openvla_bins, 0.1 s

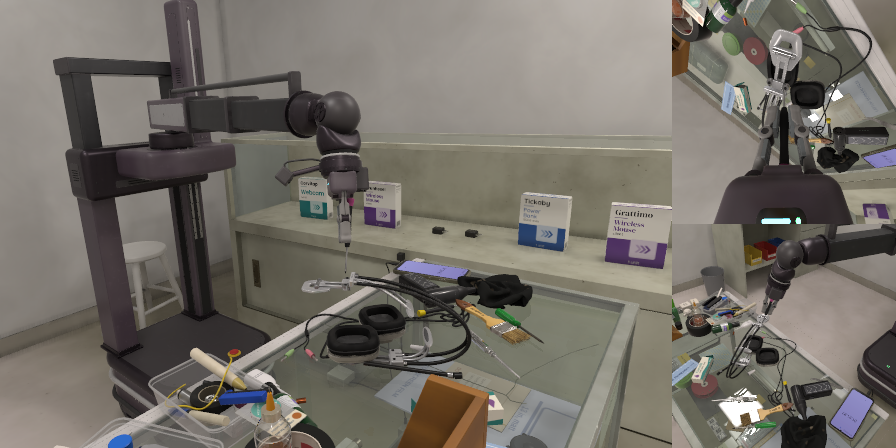R 14 18 718, 6 100 -5, -12 6 99, 9. Camera 396, -3 -96 -26

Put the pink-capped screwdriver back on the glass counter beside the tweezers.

128 128 128 127 127 127 0
